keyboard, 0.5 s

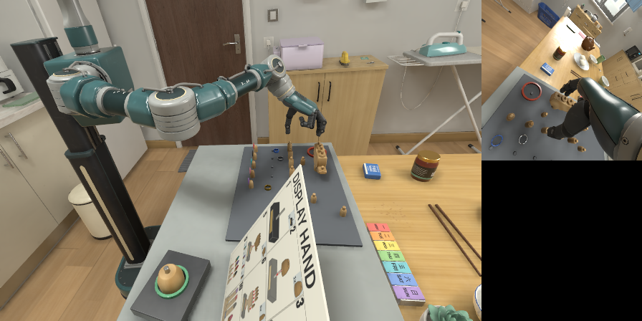R 172 379 717, 0 100 -1, 98 0 -21, 82, tips 15 -1 124, 23 95 125, 6 95 125, -10 40 66, -21 39 59. Base. Camera 513, -5 55 83, 100 9 0

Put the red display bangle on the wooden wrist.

> d59 f51 w50 q2
